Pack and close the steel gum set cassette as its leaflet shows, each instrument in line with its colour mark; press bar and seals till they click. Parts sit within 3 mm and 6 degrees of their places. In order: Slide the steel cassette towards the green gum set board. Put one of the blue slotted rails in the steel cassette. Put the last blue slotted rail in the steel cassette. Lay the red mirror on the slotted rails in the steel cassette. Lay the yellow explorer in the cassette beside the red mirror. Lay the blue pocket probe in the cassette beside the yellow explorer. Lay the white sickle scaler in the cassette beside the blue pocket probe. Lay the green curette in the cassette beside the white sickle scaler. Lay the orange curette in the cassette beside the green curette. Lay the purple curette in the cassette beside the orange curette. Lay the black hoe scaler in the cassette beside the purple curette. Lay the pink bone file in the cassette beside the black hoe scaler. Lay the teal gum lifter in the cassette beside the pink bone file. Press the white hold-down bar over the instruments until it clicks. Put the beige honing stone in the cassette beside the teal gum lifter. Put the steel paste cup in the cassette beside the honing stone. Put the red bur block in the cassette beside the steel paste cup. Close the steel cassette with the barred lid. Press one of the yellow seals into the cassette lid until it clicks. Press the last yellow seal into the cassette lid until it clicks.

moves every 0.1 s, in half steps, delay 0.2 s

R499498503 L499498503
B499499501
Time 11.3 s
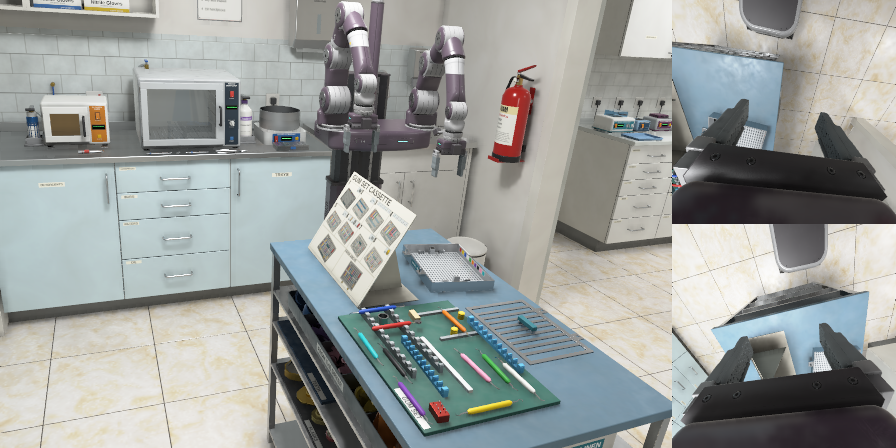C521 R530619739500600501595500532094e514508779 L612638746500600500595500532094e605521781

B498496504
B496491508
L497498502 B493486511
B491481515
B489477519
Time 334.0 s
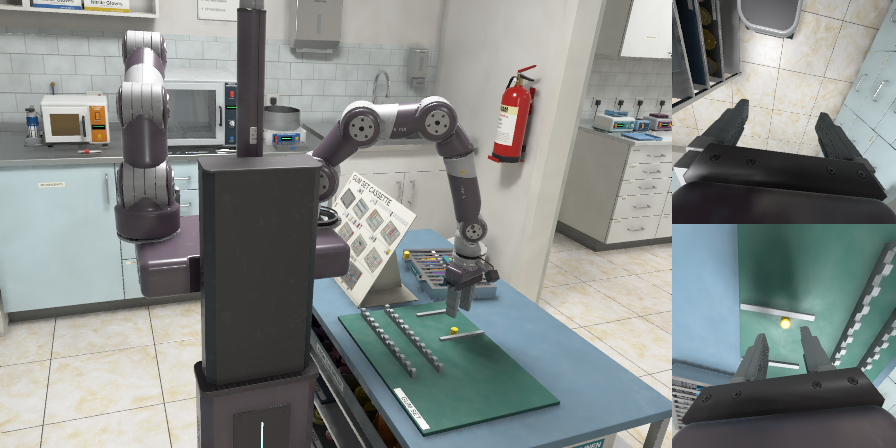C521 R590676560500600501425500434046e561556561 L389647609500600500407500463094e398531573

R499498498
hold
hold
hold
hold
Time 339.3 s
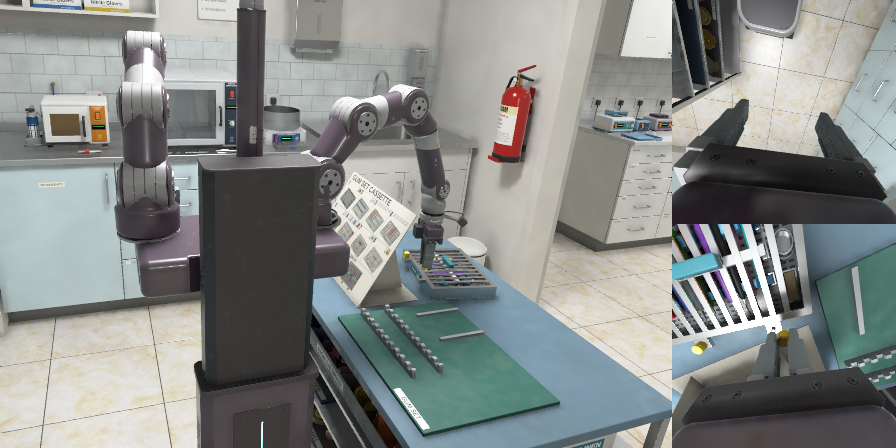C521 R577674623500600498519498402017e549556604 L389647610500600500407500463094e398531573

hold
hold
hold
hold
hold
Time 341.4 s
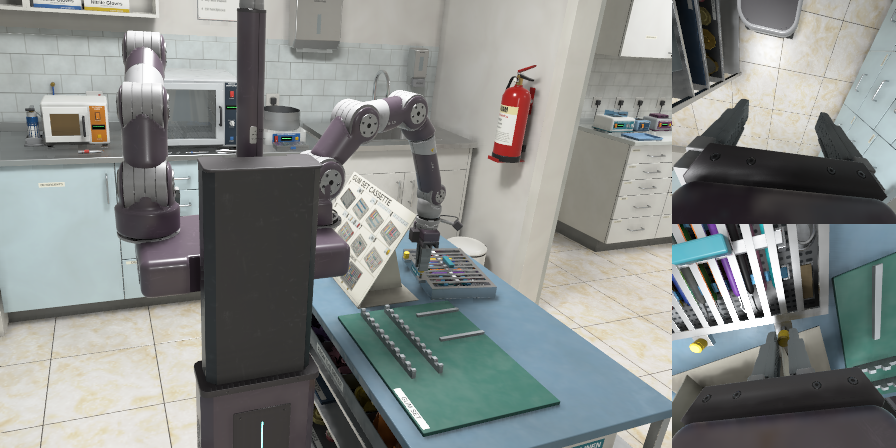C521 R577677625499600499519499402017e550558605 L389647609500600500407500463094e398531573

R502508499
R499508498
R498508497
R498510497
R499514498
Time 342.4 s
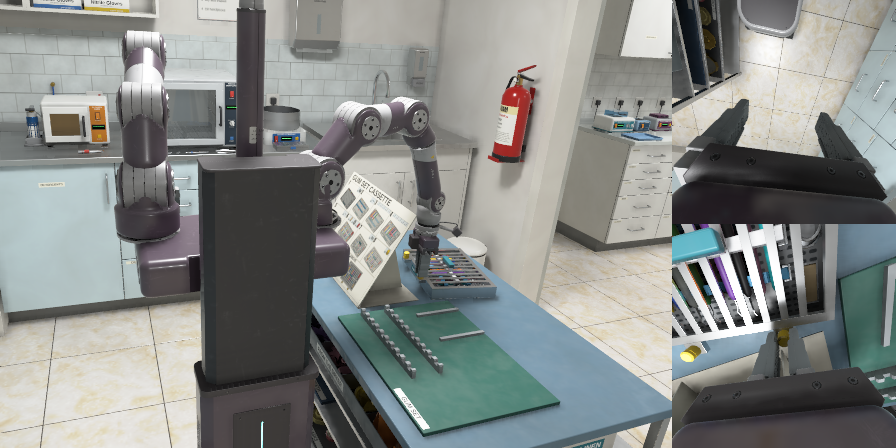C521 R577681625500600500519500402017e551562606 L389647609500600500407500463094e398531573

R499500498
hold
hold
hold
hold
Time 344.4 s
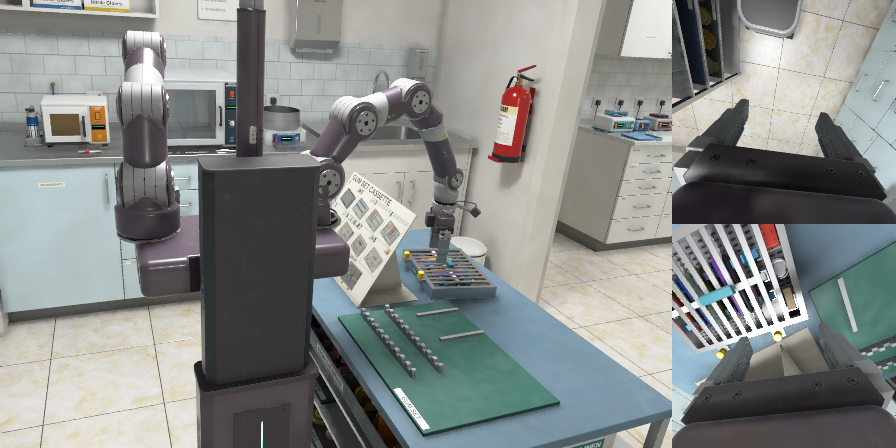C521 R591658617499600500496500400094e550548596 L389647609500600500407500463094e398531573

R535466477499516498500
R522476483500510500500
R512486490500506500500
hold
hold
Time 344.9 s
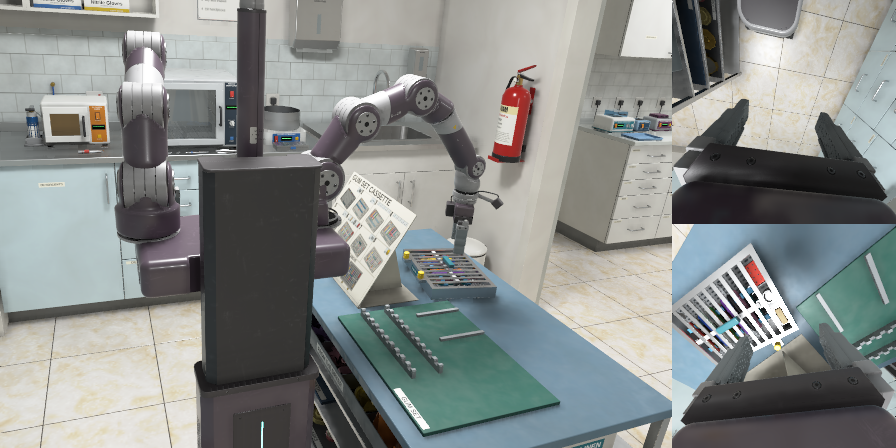C521 R598651613499600500485500401094e552546591 L389647609500600500407500463094e398531573

hold
hold
hold
hold
hold
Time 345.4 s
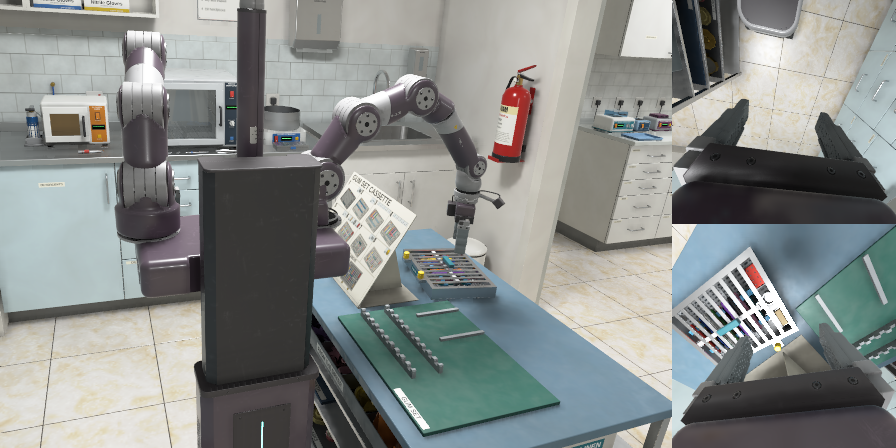C521 R598651613499600500485500401094e552546591 L389647609500600500407500463094e398531573

hold
hold
hold
hold
hold
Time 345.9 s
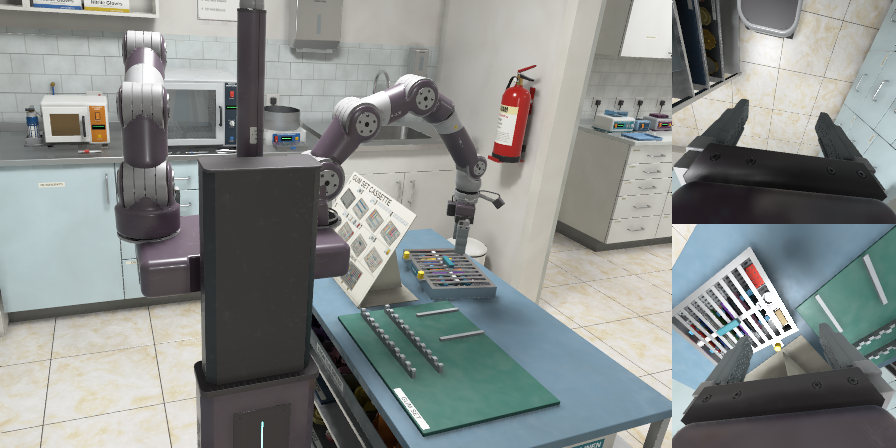C521 R598651613499600500485500401094e552546591 L389647609500600500407500463094e398531573

done
